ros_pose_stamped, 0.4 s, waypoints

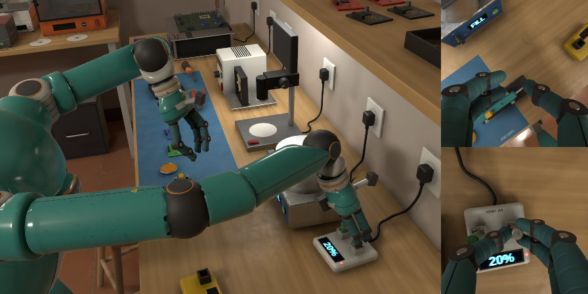R 759 -204 66, 34 -12 -93, 5 -99 15, 3, tips 0 -11 145, 12 9 147, -12 9 147. L 457 16 204, 28 -23 -93, -63 -78 0, 21, tips 0 20 146, 12 -19 147, -12 -18 146. Camera 389 -846 747, 12 84 -53, 98 -19 -7
right_pose: {position: {x: 0.7590, y: -0.2036, z: 0.0658}, orientation: {x: 0.982, y: 0.040, z: 0.171, w: 0.068}}
right_gripper: {position: 0.0032}
right_thumb: {thumb_x: 0.0000, thumb_y: -0.0112, thumb_z: 0.1451}
right_index: {index_x: 0.0115, index_y: 0.0090, index_z: 0.1467}
right_middle: {middle_x: -0.0115, middle_y: 0.0092, middle_z: 0.1469}
left_pose: {position: {x: 0.4571, y: 0.0160, z: 0.2041}, orientation: {x: 0.927, y: -0.327, z: 0.175, w: 0.060}}
left_gripper: {position: 0.0210}
left_thumb: {thumb_x: 0.0000, thumb_y: 0.0195, thumb_z: 0.1456}
left_index: {index_x: 0.0115, index_y: -0.0188, index_z: 0.1466}
left_middle: {middle_x: -0.0115, middle_y: -0.0183, middle_z: 0.1465}

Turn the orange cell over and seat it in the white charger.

right_pose: {position: {x: 0.7591, y: -0.2034, z: 0.0657}, orientation: {x: 0.982, y: 0.040, z: 0.171, w: 0.068}}
right_gripper: {position: 0.0136}
right_thumb: {thumb_x: 0.0000, thumb_y: -0.0162, thumb_z: 0.1431}
right_index: {index_x: 0.0115, index_y: 0.0139, index_z: 0.1457}
right_middle: {middle_x: -0.0115, middle_y: 0.0142, middle_z: 0.1459}
left_pose: {position: {x: 0.4572, y: 0.0160, z: 0.2040}, orientation: {x: 0.927, y: -0.327, z: 0.175, w: 0.060}}
left_gripper: {position: 0.0212}
left_thumb: {thumb_x: 0.0000, thumb_y: 0.0189, thumb_z: 0.1455}
left_index: {index_x: 0.0115, index_y: -0.0192, index_z: 0.1469}
